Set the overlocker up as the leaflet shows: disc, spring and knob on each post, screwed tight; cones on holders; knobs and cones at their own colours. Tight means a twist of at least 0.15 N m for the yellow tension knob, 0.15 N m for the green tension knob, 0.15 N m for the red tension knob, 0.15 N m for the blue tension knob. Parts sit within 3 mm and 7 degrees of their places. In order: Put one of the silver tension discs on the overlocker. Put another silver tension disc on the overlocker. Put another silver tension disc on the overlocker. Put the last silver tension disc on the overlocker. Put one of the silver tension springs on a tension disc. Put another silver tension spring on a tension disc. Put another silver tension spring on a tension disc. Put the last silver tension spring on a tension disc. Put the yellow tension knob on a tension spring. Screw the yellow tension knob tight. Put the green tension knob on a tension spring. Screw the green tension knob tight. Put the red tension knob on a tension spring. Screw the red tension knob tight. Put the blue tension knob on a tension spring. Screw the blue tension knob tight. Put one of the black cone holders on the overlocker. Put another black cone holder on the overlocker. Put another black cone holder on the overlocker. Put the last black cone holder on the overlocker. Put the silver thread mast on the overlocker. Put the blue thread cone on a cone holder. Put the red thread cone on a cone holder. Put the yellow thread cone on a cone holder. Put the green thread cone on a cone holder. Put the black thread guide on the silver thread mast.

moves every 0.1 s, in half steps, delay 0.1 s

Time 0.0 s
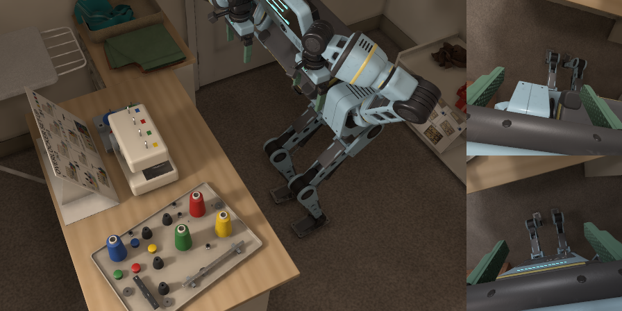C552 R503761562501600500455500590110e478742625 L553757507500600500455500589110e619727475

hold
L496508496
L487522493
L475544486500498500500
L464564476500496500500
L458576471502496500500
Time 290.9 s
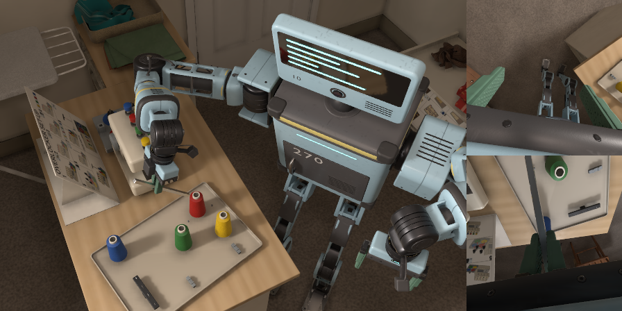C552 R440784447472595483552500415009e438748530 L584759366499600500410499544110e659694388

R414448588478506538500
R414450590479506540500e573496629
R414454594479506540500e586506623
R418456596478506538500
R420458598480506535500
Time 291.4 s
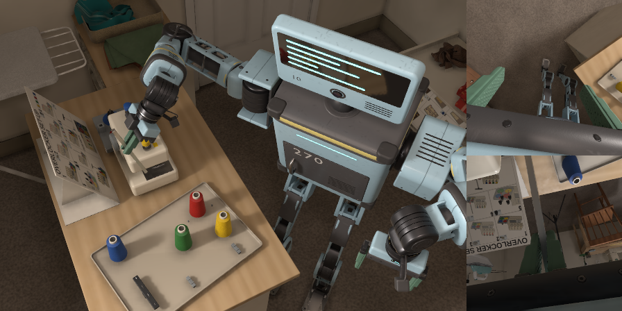C552 R419772469443576469548500412009e453748558 L584758366499600500410499544110e659694388

R425464601486504531500
R429468605489504521500e590518562
R431474609493502511500e577518547
R437478612e562514534
R441482614500500502500e550512525
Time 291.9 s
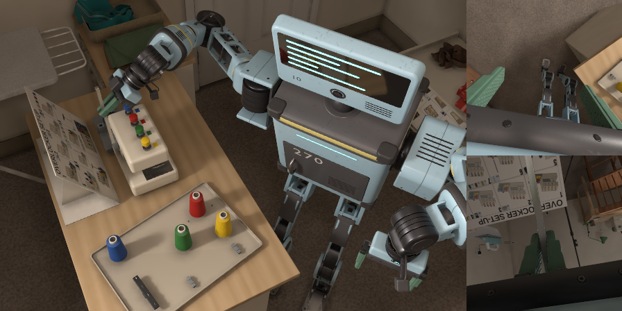C552 R399763498429560464545500411009e478751578 L584759366499600500410499544110e659694388

R448490618
R454500619
R464514621e539520513
R476536618e539532511
R489566601e543540509
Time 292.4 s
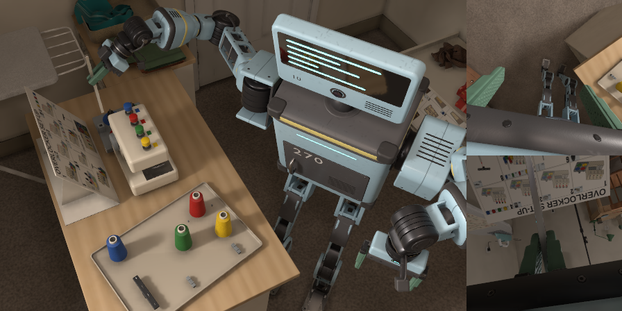C552 R387763530428560464545500411009e490754584 L584759366499600500410499544110e659694388

R499592578e543544507
R503606550e534548502
R504606528e526546498
R503592512e518534497
R502566504e514526497
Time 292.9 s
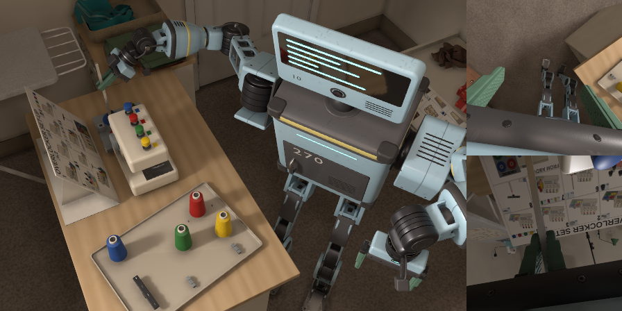C552 R387788545428559464545500411009e500766585 L584759366499600500410499544110e659694388

R502536500
hold
hold
hold
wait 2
Re501464508
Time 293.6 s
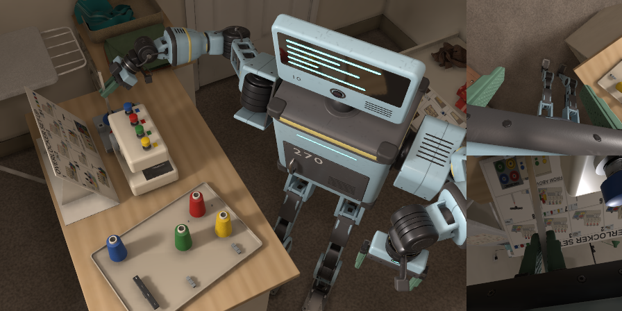C552 R387795546428560464545500411009e501770584 L584759366499600500410500544110e659694388

Re501428514
Re497414512
Re492414507
Re490416501
Re488422495
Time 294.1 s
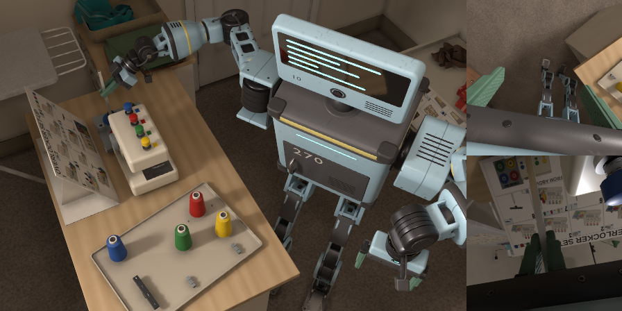C552 R387795546428560464545500411009e501753586 L584758366499600500410499544110e659694388

Re485430493
Re485440491
R500500498e485448489
Re485456487
Re489464489
